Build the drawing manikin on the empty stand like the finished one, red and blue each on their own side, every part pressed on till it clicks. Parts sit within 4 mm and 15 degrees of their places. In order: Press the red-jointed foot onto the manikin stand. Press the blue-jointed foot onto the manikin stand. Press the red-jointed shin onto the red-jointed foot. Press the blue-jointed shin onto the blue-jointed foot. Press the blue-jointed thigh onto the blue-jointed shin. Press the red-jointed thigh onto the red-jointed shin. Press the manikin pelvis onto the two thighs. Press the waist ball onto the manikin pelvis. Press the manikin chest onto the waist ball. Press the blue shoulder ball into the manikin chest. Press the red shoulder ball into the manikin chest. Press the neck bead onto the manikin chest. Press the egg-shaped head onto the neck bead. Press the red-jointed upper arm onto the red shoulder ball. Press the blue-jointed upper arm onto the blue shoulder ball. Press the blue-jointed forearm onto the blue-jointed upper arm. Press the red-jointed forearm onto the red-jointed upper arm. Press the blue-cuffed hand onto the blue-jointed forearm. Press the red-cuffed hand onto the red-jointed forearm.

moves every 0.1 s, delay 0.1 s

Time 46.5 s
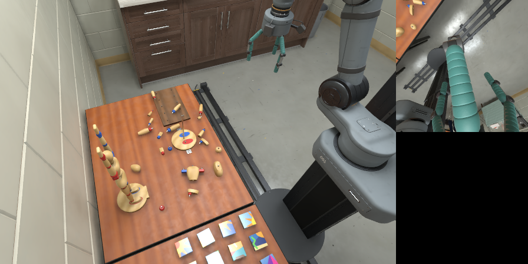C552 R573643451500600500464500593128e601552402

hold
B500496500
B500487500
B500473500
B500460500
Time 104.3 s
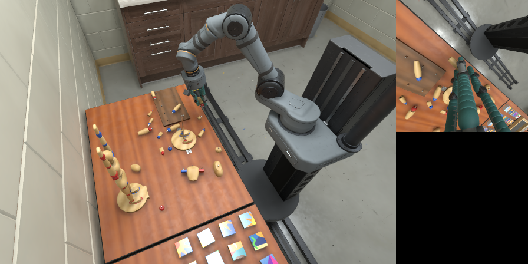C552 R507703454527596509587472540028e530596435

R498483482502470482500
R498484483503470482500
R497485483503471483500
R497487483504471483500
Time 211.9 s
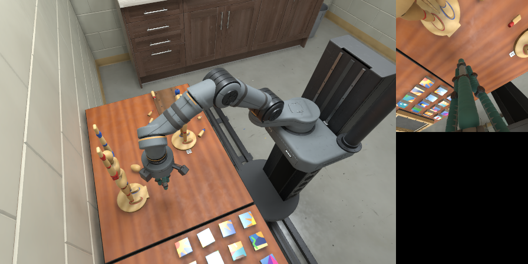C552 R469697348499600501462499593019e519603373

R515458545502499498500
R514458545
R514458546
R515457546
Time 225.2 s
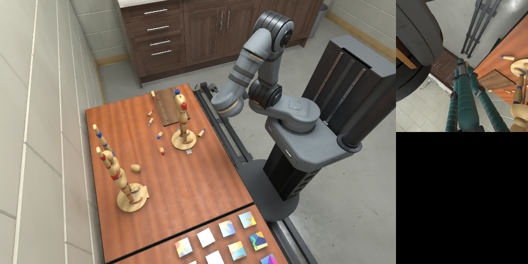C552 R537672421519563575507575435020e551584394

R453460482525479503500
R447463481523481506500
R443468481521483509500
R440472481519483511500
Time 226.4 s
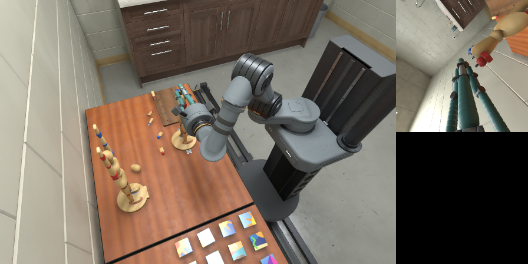C552 R484647412464507593503600494021e536595369

hold
hold
hold
R500505501499500504500
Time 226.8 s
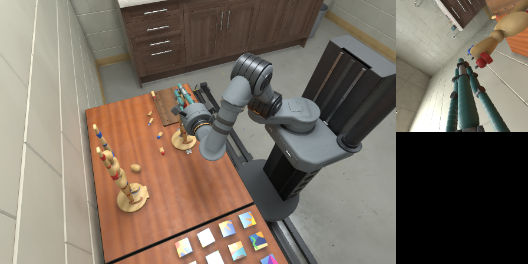C552 R484647412464507593503600494021e535595370

R500509502499500507500
R500508501499500505500
R500505500
R500503500
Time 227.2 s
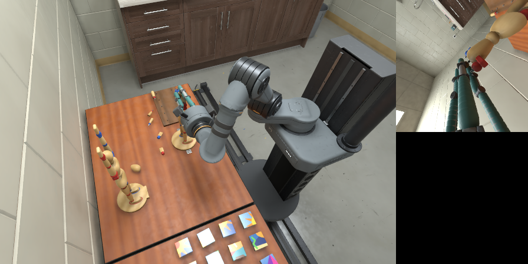C552 R484650412463505593496600493021e534597368

R500503500
hold
R500501500
hold
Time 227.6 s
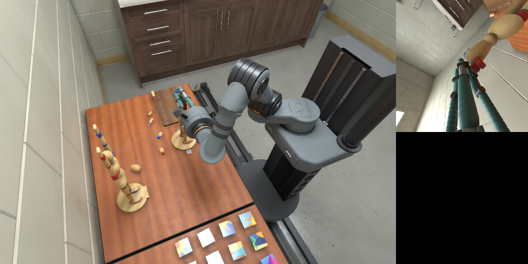C552 R484651412463506593496600492021e534598368

hold
R500503500
R500505500
R500505500
R500504500
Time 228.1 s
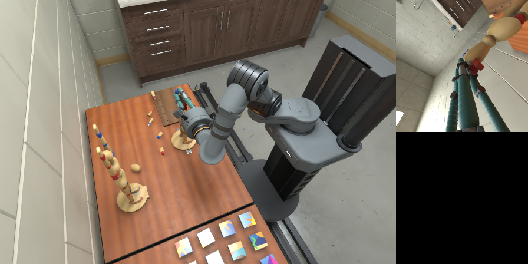C552 R484652412463505593496600493021e533599367

R500506500499500499500
R499506500498500498500
hold
hold
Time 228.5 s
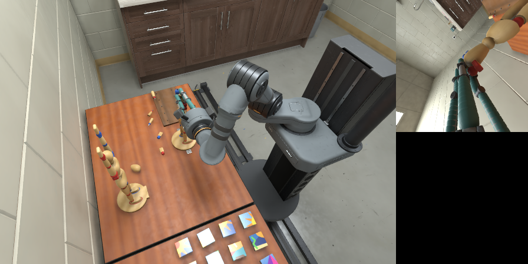C552 R484653412464506593497600492020e533599367

hold
R498507499
R498508500
R498508499
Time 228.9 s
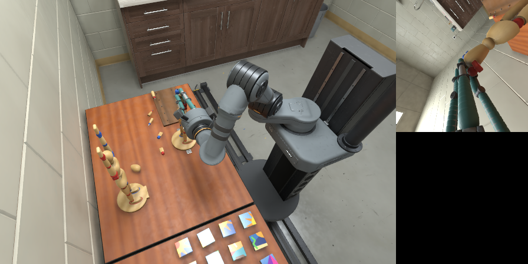C552 R484653412464506593497600493020e532599367

hold
hold
R497506499
R497504500498500500500
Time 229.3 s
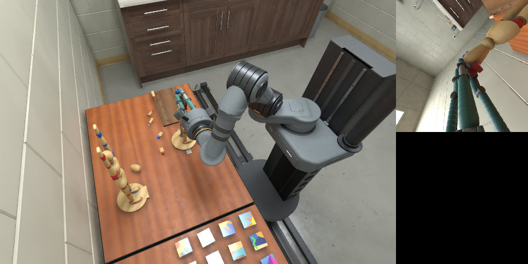C552 R484653412464505593497600493020e532600366

hold
R498504499
hold
hold
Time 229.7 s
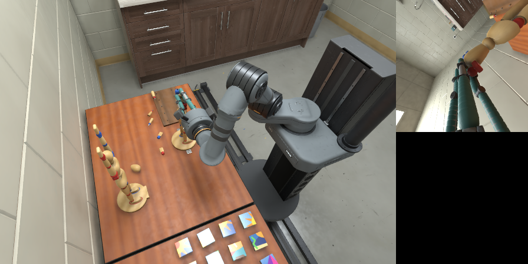C552 R484653412464505593496600493021e532600366

R498502499
R498501499499500500500
R498500499
R498499499
R499499500499499501500
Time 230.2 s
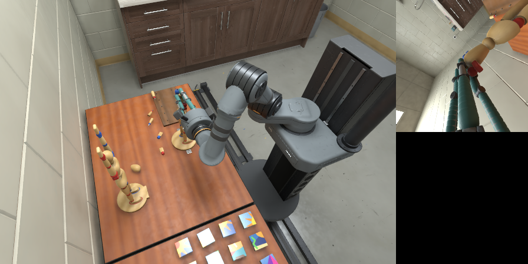C552 R484653412464505593497600493021e533599367

R499500500
hold
hold
hold
R500499500
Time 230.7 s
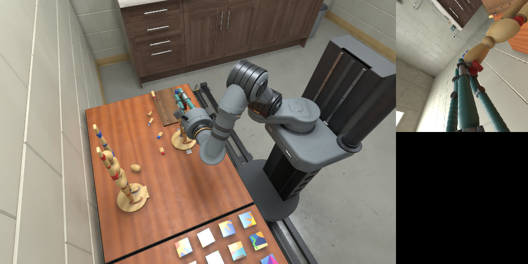C552 R484653412463506593496600492020e533599367

hold
R500500500
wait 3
R500502500
R500503500
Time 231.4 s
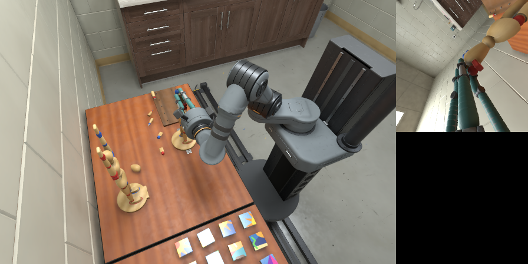C552 R484652412463506593496600492020e533599367

hold
hold
R499502499500500500516
hold
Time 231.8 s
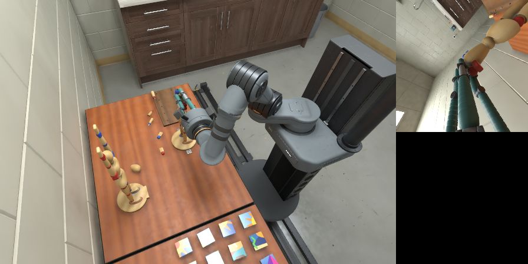C552 R484653412463505593496600493020e532599367

hold
hold
hold
R501499498
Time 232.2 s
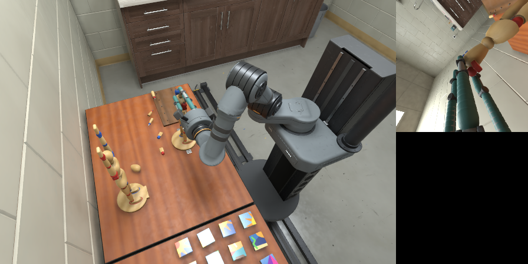C552 R484653412463505593496600493036e532599366

R502496494
R505492488
R507489483499501500500
R509493478495503503500
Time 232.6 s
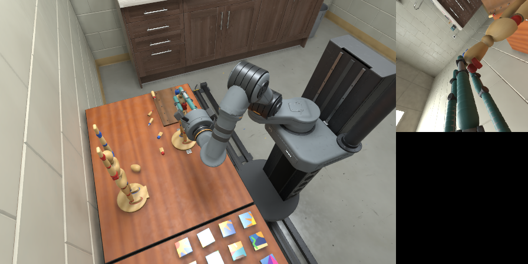C552 R485651409463506593496600492036e535598365

R509502474490506506500e505501492
R508516472483511510500
R506529474478515513500
R502537477476517515500
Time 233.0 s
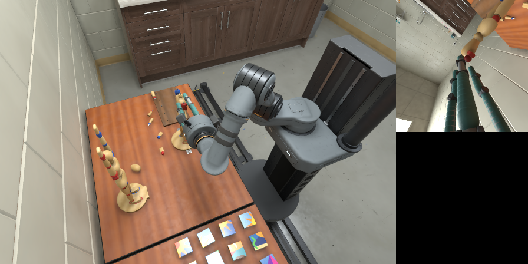C552 R489654398473520594483595475036e535600361

R497540481475517516500
R492540487475518517500
R488538491475520518500
R484536491475520518500
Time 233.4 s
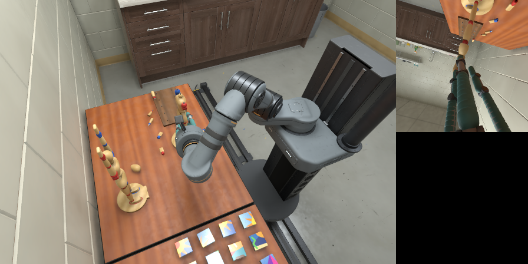C552 R487670390489548587452574454036e528604362

R480534489476520518500
R478531487477521518500
R476528486477522518500e485512521
R472525485478523518500
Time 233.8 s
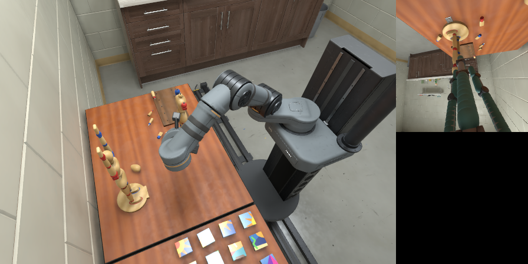C552 R479684385498572569421541455036e521609370

R469522485478523517500
R466521484478524517500
R463521485478524517500
R458523487479524516500
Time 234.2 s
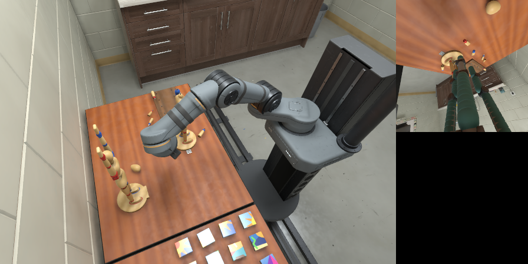C552 R465694378497589545402507479036e515614377

R454526488479524516500
R451528489479524516500
R452527492480524515500
R458526495483520512500e485528518
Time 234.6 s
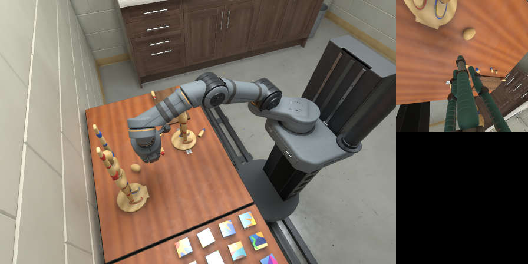C552 R446705373487597520403484516036e507624384

R467525498488514509500
R480520500493507506500
R491514501
R497507501
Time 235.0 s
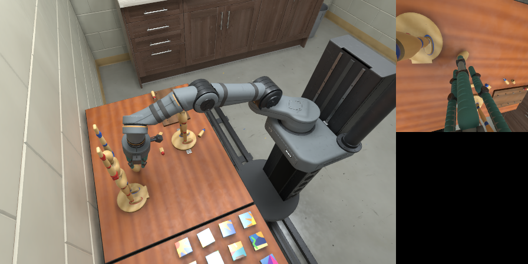C552 R435714372480597509409478536036e503632387

hold
R499501501499501500500
hold
hold
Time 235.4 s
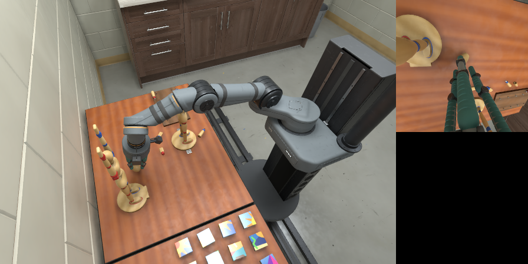C552 R434715372479597508410478537036e503632388

hold
R498506501499500498520
R495512502498500495500
R493520502499500495500
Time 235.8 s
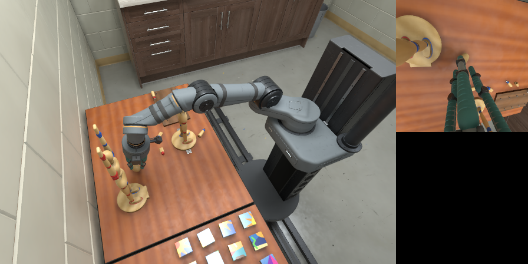C552 R434717373481598507409480537038e501635387

R494525501499500497500
R497520501
R498512502
hold
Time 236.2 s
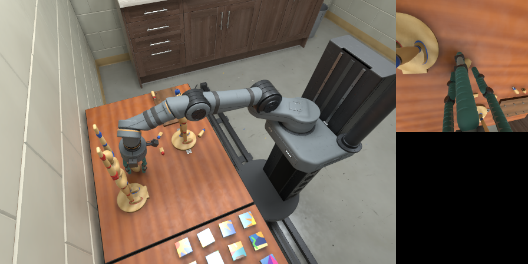C552 R432726373486599506409485537056e497642386

R499502500
hold
hold
R500501499500500500460
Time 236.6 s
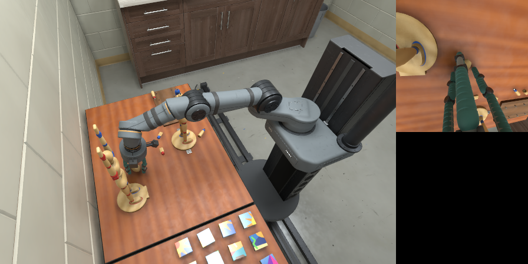C552 R431726374485599506409484537056e497642386

R500501499500500500460
R500501500500500501460
R499500500500500501460
R498500501501500500460
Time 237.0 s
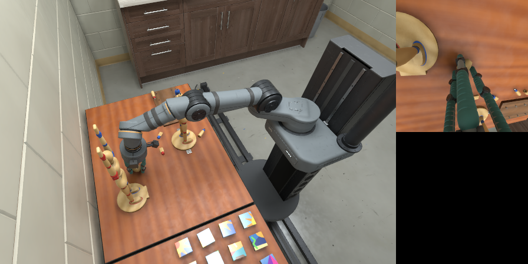C552 R431726373485599506409484537035e498642386

R499500500500500500465
R500500499500500500500
hold
R500498500
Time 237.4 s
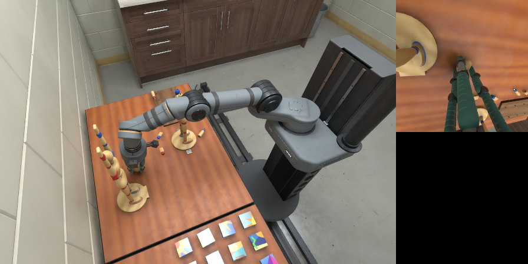C552 R431726373485599506409484537034e497642386

R500496500
R501489500
R501481500
R505471502499501499500
